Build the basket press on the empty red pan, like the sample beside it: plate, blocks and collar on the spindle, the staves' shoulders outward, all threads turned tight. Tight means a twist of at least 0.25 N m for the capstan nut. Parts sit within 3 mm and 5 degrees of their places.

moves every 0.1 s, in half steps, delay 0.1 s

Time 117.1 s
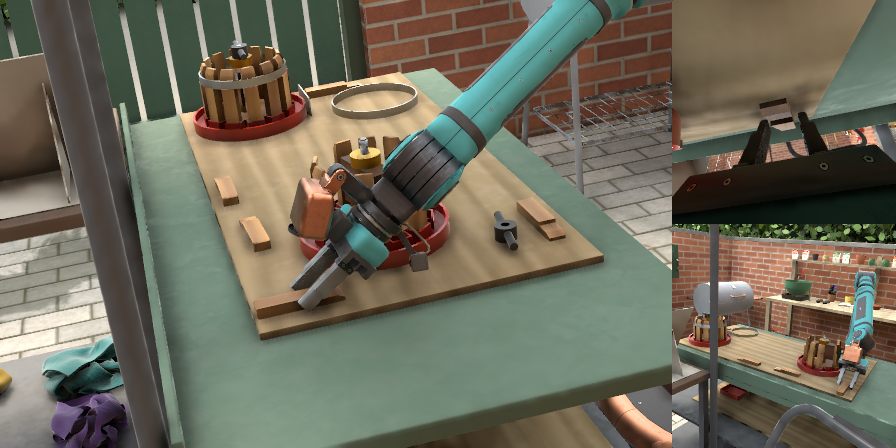C526 R471677565423562482523500403029

hold
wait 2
R501482502
R501466502502500500500
R502444511513500497500
R506434518529500490500
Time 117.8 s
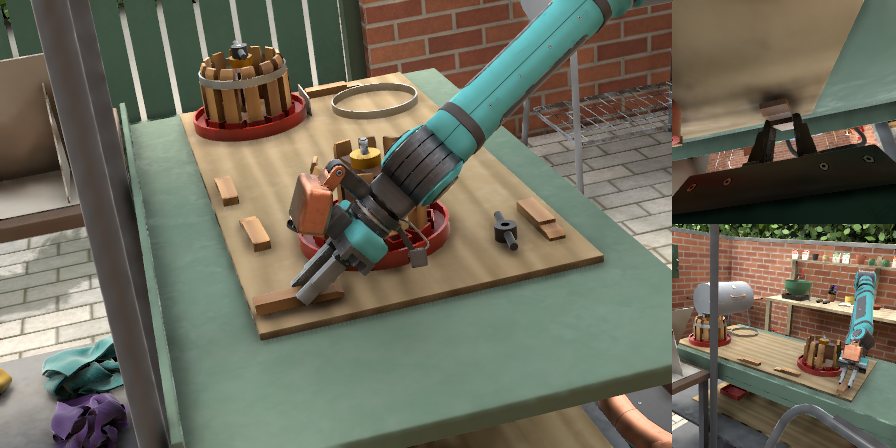C526 R470674565423562482523501403025

R509438531548500481500
R514450538562500472500
R516462545571498462500
R519466548574494453500
R520468549571492445500
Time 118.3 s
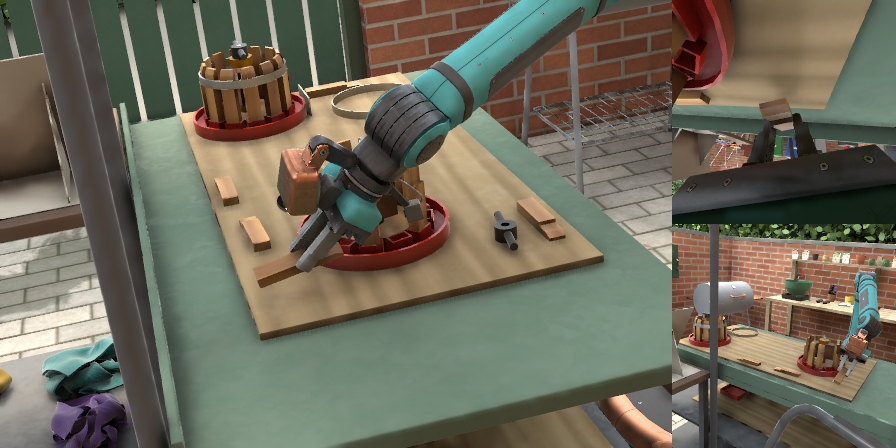C526 R472665571434575505526530408025

R523468549566490436500
R523468547559488430500
R524468545552486425500
R524466544545486420500
R525466542537486417500
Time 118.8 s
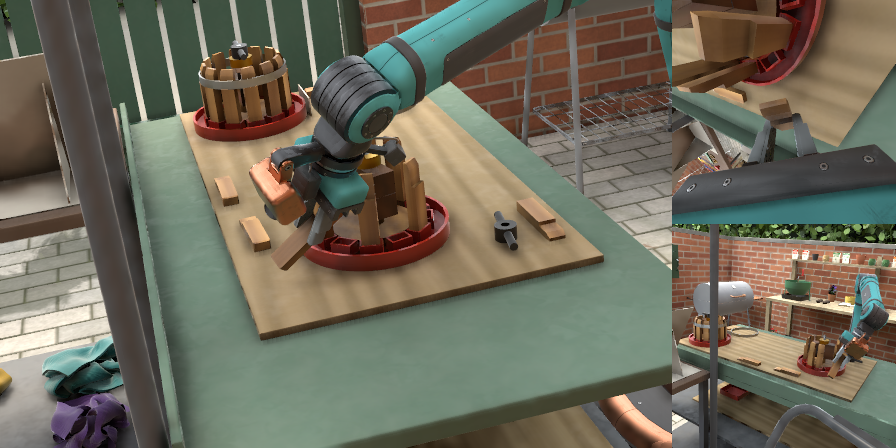C526 R476659580468588535551547428025

R525464539529486416500
R526466537521486414500
R526466536514486414500
R527472537510488417500
R529490543505490432500
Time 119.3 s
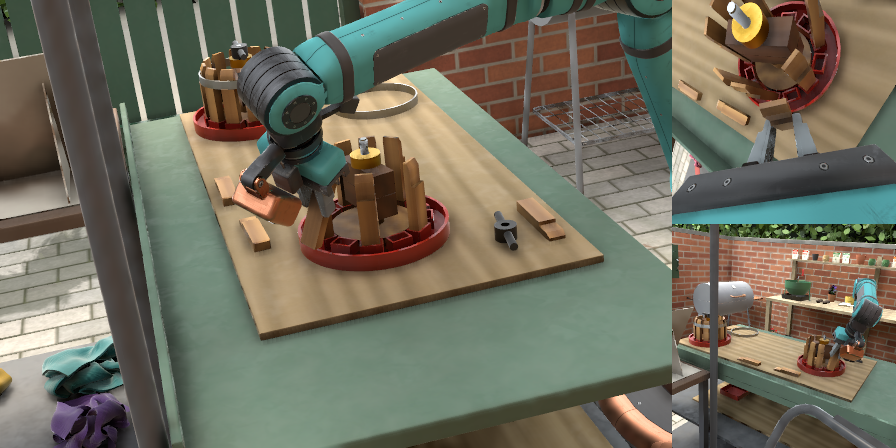C526 R481653586512586549578522441025

R534510550502494449500
R530522547
R526522538
R516514523501500494500
hold
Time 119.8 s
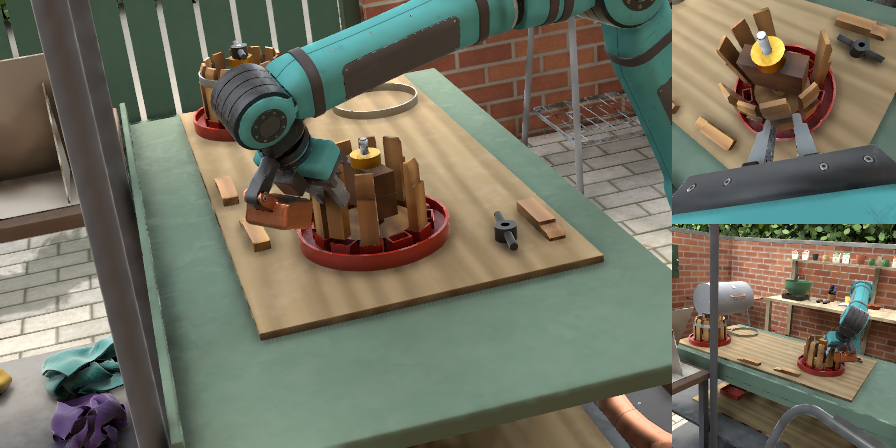C526 R486655594534579551583500444025

hold
hold
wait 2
R503500501
R503502501
R503506501500498500500
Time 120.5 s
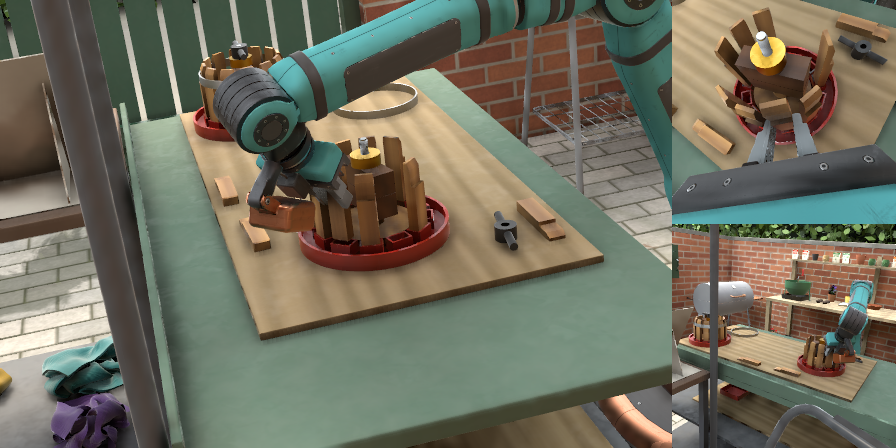C526 R486656595534579551583500444025

R501510502
R502512503
R502512503
R502512503
R503512501
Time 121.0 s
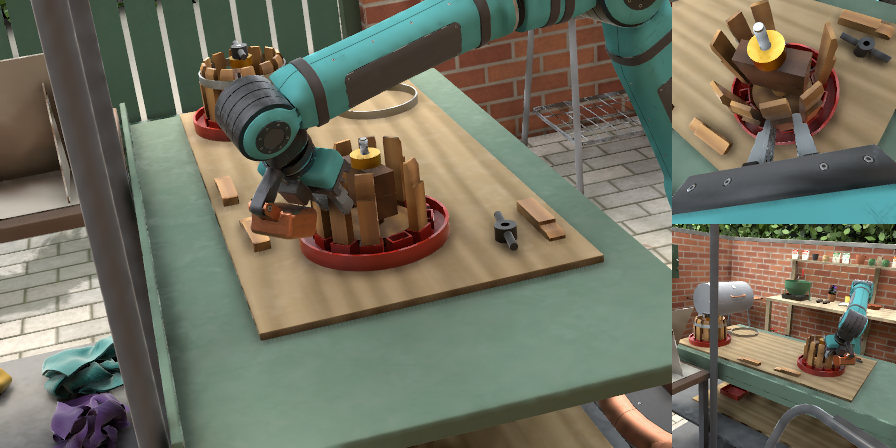C526 R486659595534579552583500445025

R503514501
R503514501
R501510502
hold
hold
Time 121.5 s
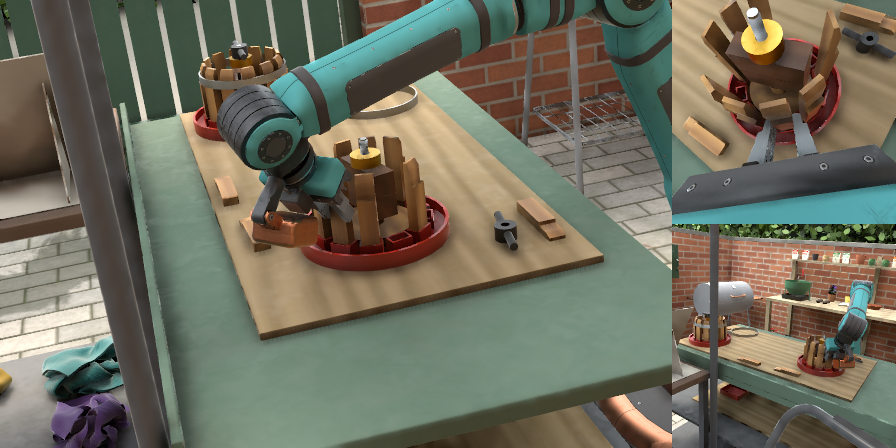C526 R486662595534579552584500445025

hold
R502498503498500501510
R502498503498500501506
hold
hold
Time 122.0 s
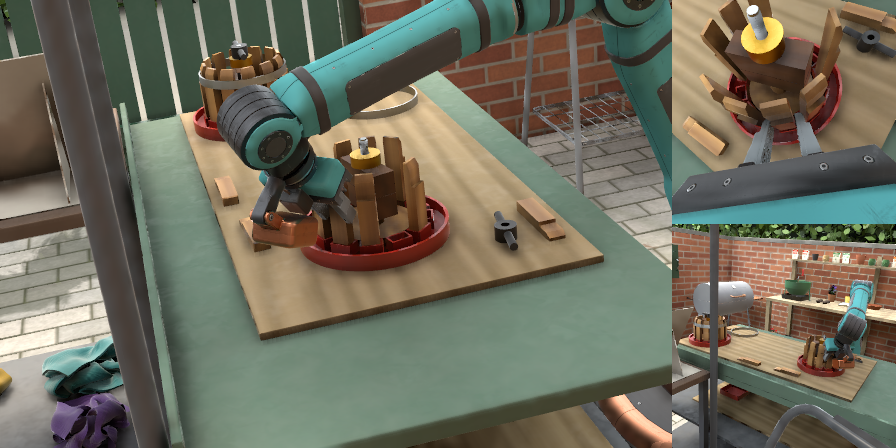C526 R486662595534579551583500445031

R502494499
R496484491
R486468485499500498500
R466452481492498496500
R443448494480496492509
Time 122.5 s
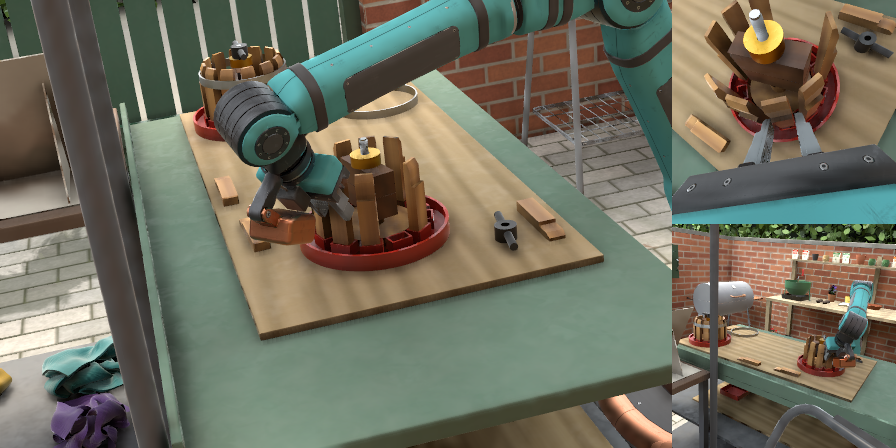C526 R485660594534579551584500445031

R423466532461492485500
R410490570444486479500
R408512605430482478500
R412522622421478482500
R421524630418476488500
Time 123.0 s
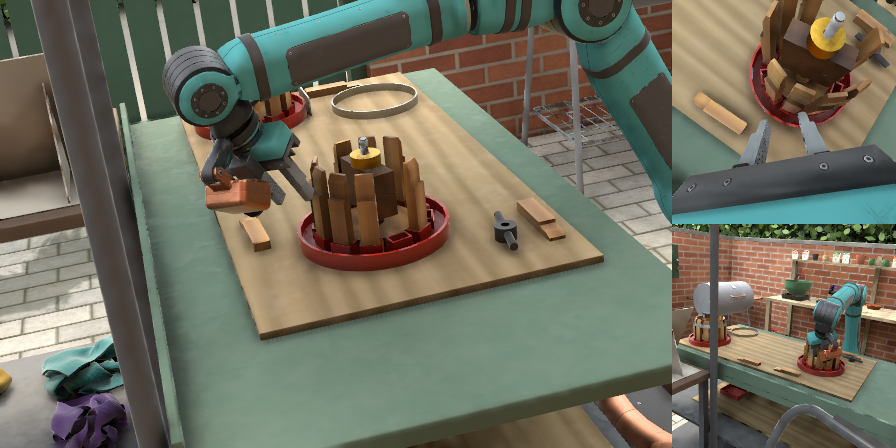C526 R470656602541587528586474455040

R429524637417476494500
R437524641418476501500
R440524644418476508500
R445522645420478517500
R444522646423478524500
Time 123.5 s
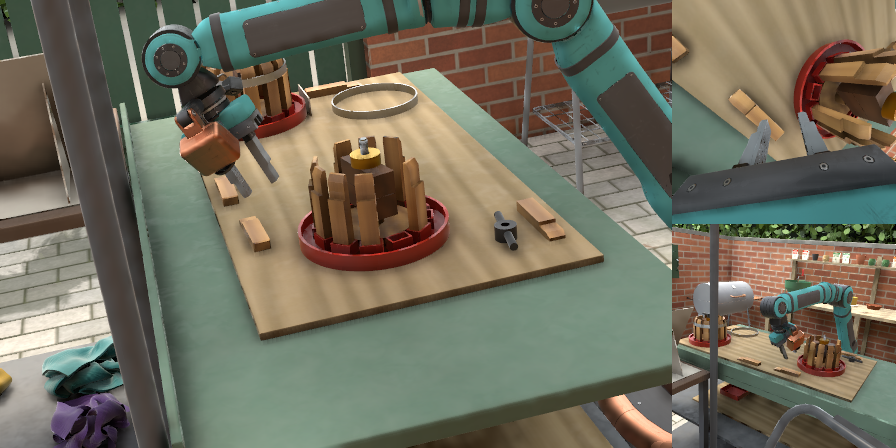C526 R456661628542590486589457490040

R445520648426482531500
R443516648430484536500
R440514646435486542500
R436512639442488545500
R440514618457492541500
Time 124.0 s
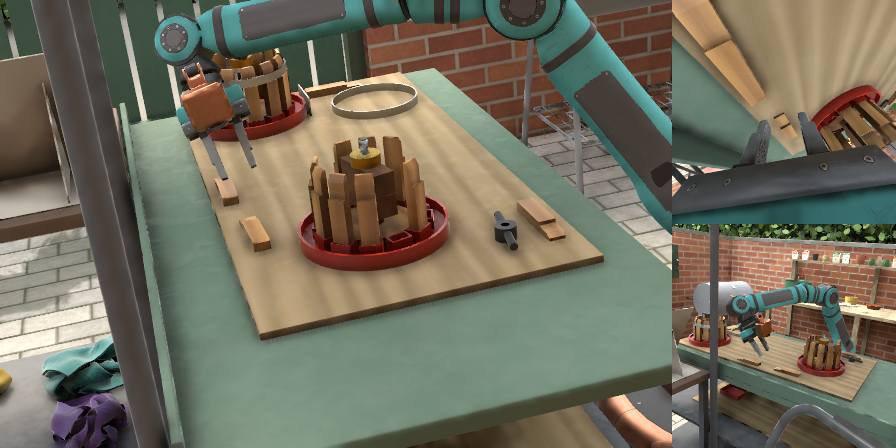C526 R445665656527581448596479518040

R451516590469494533500
R470522555483498521500
R486522527
R496518509
hold
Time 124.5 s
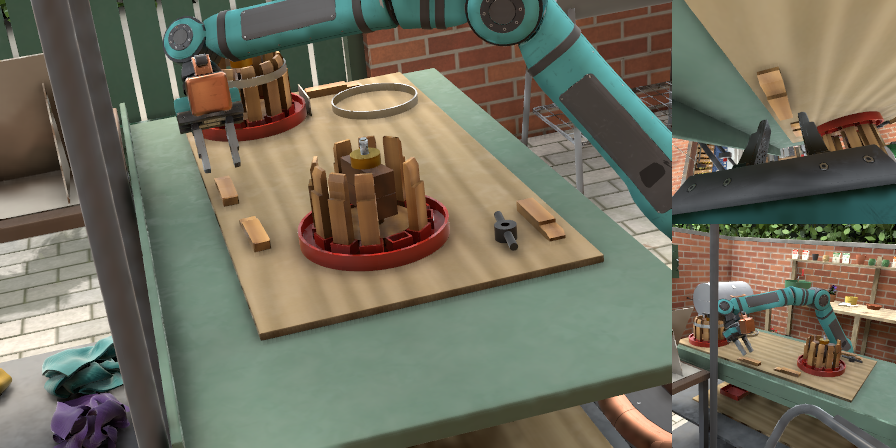C526 R437669671515574434597500522040

hold
hold
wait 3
R501496494
hold
hold
